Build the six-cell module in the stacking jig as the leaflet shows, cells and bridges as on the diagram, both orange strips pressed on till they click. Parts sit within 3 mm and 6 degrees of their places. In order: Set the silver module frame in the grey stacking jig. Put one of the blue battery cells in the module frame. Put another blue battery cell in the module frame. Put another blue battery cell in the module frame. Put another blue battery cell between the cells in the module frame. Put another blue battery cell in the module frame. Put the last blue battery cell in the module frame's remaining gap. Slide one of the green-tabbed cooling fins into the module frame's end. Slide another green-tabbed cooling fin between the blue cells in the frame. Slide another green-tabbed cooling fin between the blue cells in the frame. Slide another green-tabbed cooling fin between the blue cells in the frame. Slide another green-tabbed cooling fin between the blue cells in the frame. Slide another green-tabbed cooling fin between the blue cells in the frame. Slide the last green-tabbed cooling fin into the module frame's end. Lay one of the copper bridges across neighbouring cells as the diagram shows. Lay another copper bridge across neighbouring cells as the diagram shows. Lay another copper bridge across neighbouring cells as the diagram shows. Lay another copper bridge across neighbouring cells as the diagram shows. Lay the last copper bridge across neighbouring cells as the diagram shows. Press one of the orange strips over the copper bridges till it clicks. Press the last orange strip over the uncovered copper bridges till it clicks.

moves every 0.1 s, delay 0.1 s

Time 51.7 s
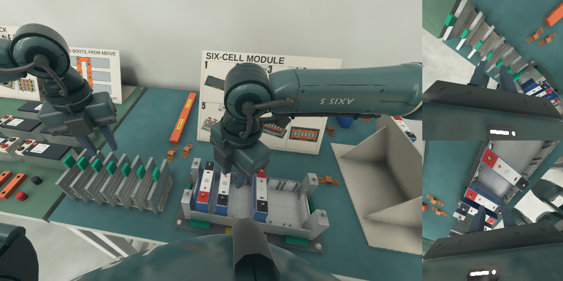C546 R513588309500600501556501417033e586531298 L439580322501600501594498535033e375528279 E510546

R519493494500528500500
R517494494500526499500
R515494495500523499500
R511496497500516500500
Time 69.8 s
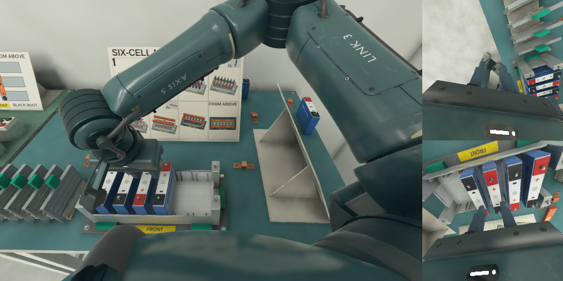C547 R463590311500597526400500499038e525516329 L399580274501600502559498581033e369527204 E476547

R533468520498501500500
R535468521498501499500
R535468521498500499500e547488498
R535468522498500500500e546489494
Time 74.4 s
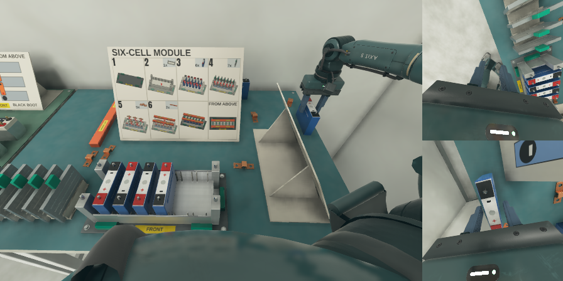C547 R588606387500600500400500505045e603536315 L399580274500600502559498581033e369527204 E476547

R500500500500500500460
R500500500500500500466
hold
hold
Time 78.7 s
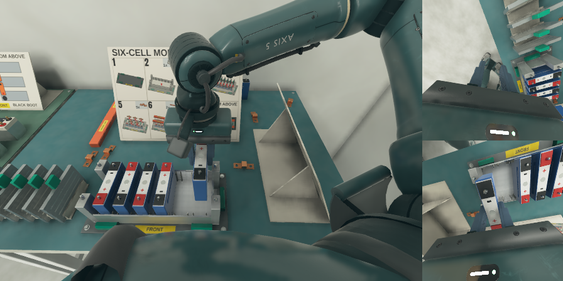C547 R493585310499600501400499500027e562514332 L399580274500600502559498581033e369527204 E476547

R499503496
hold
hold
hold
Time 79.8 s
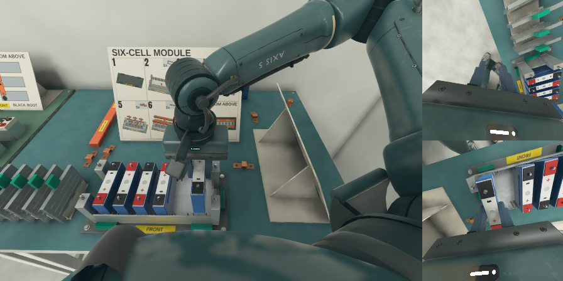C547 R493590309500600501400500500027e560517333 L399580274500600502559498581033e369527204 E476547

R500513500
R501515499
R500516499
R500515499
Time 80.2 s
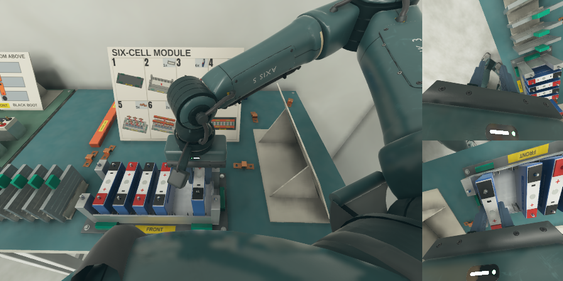C547 R493597309500600501400500500027e559520334 L399580274500600502559498581033e369527204 E476547

R500513500
R500509500
R500506499
hold
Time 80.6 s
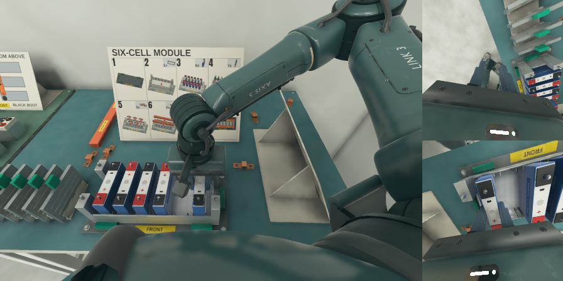C547 R492603309500600501400500500027e557524335 L399580274500600502559498581033e369527204 E476547

hold
R500499499
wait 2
R500501499500500500510
R500501499500500500506
hold
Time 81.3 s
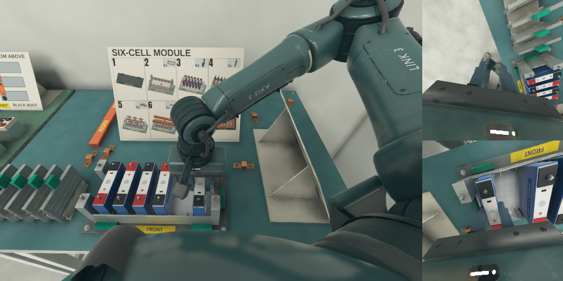C547 R492604309500600501400500500027e557524335 L399580274500600502559498581033e369527204 E476547

hold
hold
hold
R500497500
R500493500
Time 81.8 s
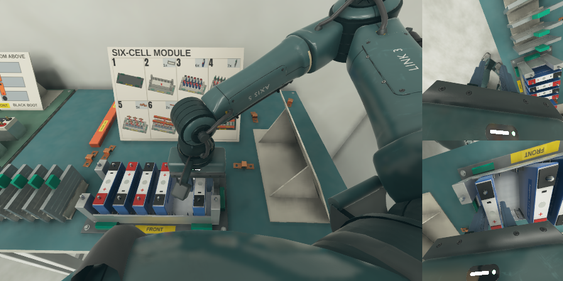C547 R492604309500600501400500500033e557524335 L399580274500600502559498581033e369527204 E476547

R500488500e503490498
R501483500
R502481501500497500500
R503481501499492500500
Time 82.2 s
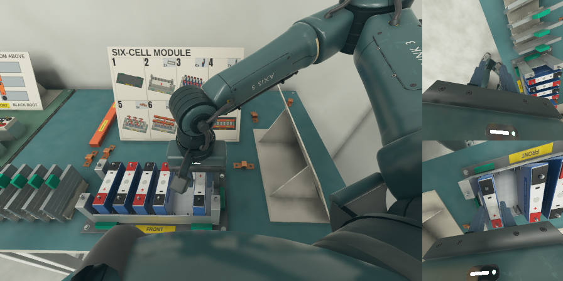C547 R493598309500600502400500499033e558520334 L399580274501600502559498581033e369527204 E476547

R506484502499485500500
R509488503500479500500
R511491504500475500500
R512491504500472500500
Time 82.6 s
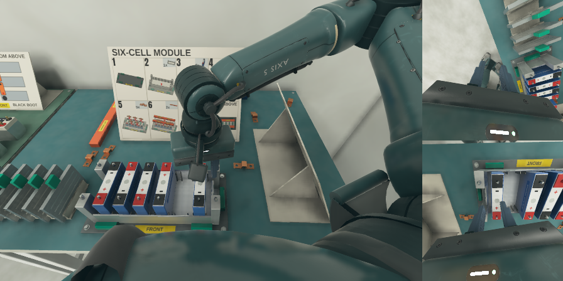C547 R497591310500600501405500469033e565518332 L399580274500600502559498581033e369527204 E476547

R513492504500472500500e516497495
R512492504500472500500
R512492504500471500500
R512492504500472500500
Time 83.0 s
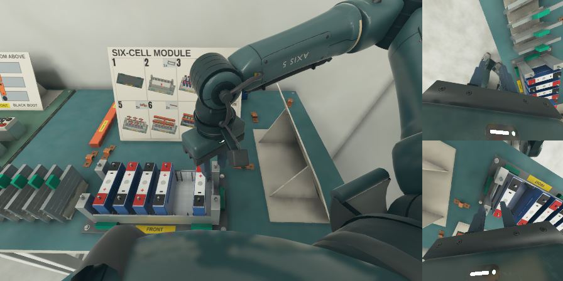C547 R502587312500600501427501431033e573518330 L399580274501600502559498581033e369527204 E476547

R512493504500474500500
R510493503500477500500
R507495502500484499500
R504498501500491499500
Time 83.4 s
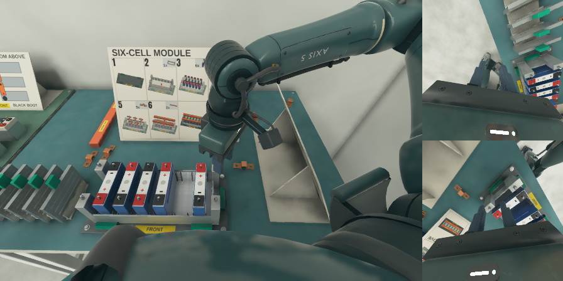C547 R506584313500600501454501411033e579519329 L399580274500600502559498581033e369527204 E476547

R502499501500496500500
hold
hold
R499500500500500500500
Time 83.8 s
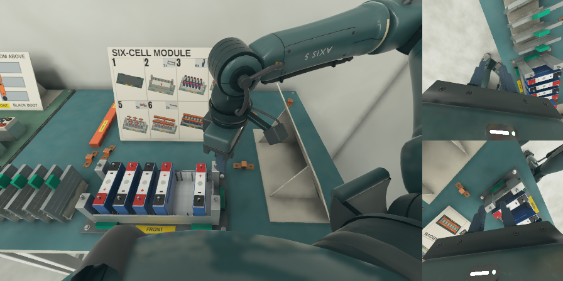C547 R507584314500600501458501409033e580519328 L399580274500600502559498581033e369527204 E476547

B500501501
B501503509
B501507524
B502512540
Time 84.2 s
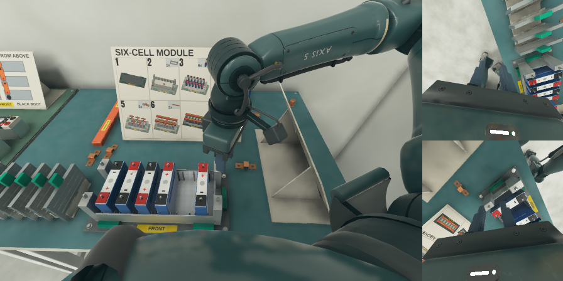C547 R507584313499600501458501409033e579519328 L399580274500600502559498581033e369527204 E476547

B503517553
B503520562
B503521566
B503520565
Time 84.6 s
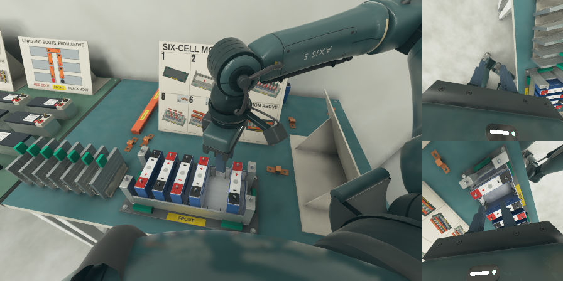C547 R507584314500600501458501409033e580519328 L399580274501600502559498581033e369527204 E476547

B503518559
B502515549
R501500500 B502511535
B501506519
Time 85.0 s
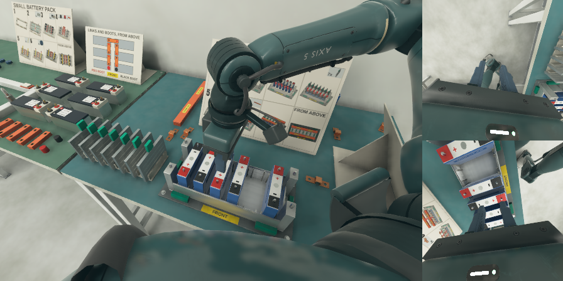C547 R507584314500600501458501409033e580519329 L399580274501600502559498581033e369527204 E476547

B500501509
B499498515
B499497531
B499496548
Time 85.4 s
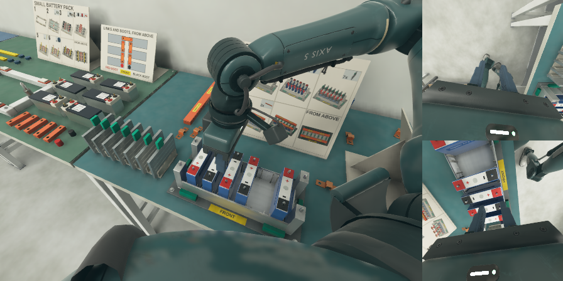C547 R507584313500600501458501409033e579519328 L399580274500600502559498581033e369527204 E476547

B499495559
B499494565
B499494566
B499495563
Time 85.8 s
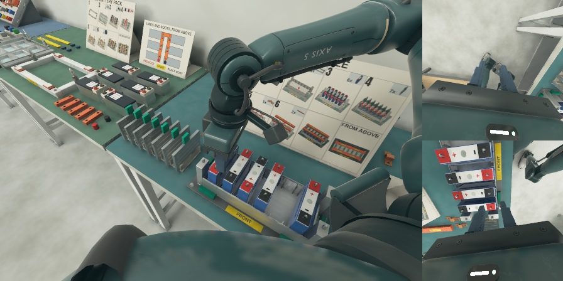C547 R507584313500600501458501409033e582519326 L399580274500600502559498581033e368527207 E476547

B499496554
B499497542
B499497527
B499498513
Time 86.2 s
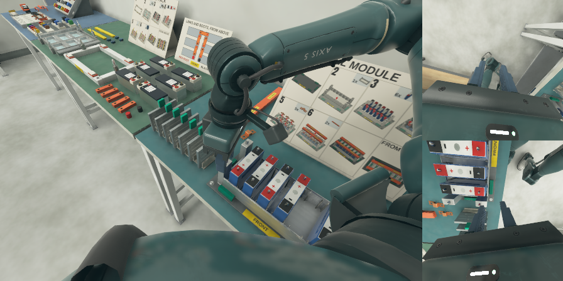C547 R507584314500600501458501409033e580519328 L399580274501600502559498581033e369527204 E476547

B495497511
B487492522
B478485539
B470479554
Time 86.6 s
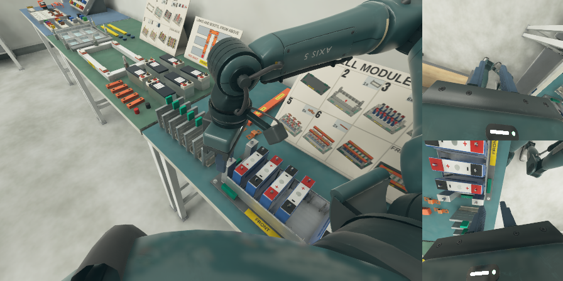C547 R507584313500600501458501409033e580519328 L399580274501600502559498581033e368527206 E476547

B466476563
B464474567
B465475565
B467477559
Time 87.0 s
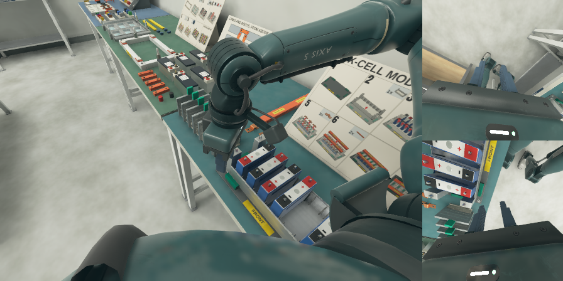C547 R507584314500600501458501409033e579519328 L399580274501600502559498581033e369527204 E476547

B473481549
B481487535
B490493519
hold
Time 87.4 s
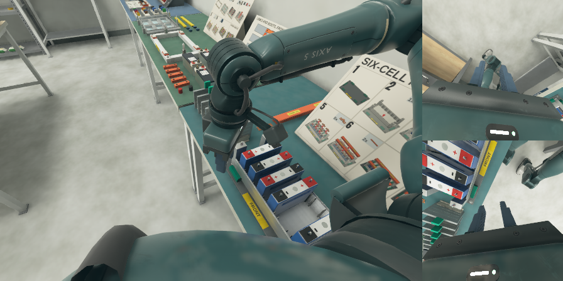C547 R507584314500600502458501409033e579519328 L399580274500600502559498581033e368527205 E476547

hold
hold
hold
hold
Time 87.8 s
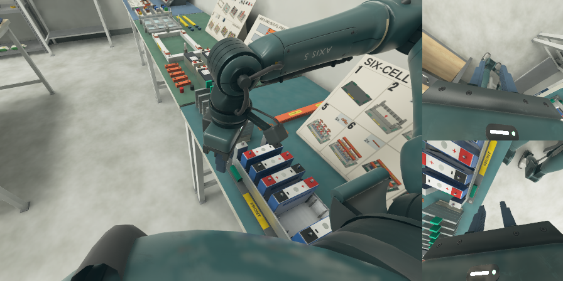C547 R507584313500600501458501409033e580519328 L399580274500600502559498581033e369527204 E476547

hold
hold
E492499
E468495
E437490
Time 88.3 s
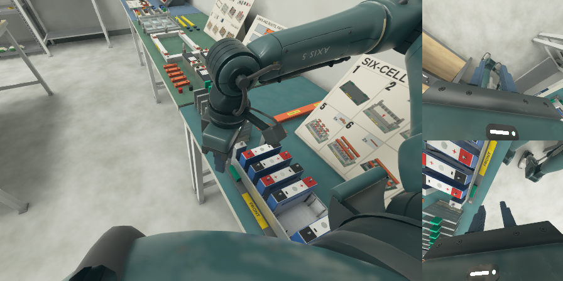C547 R504584314500600501461501408033e575519331 L398580270500600502556498583033e370527198 E474547

E410485
E400484
E410486
E440491
